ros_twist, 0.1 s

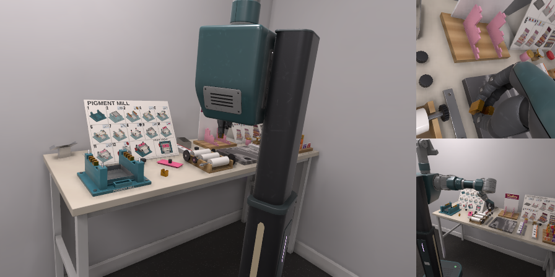R 346 -486 932, -2 0 -100, 44 -90 -1, 12, tips 15 34 125, 24 60 126, 6 61 125, -10 43 56, -22 41 51. Base. Camera -265 636 1213, 51 -83 -24, -84 -54 9

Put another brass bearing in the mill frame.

twist: {linear: {x: 0.045, y: 0.190, z: 0.000}, angular: {x: 0.04, y: 0.01, z: 0.73}}
gripper: {position: 0.000}
thumb: {thumb_x: 0.000, thumb_y: 0.000, thumb_z: 0.000}
index: {index_x: 0.000, index_y: 0.000, index_z: 0.000}
middle: {middle_x: 0.000, middle_y: 0.000, middle_z: 0.000}
ring: {ring_x: 0.000, ring_y: 0.000, ring_z: 0.000}
little: {little_x: 0.000, little_y: 0.000, little_z: 0.000}
cmd_vel: {linear: {x: 0.000, y: 0.000}, angular: {z: 0.00}}
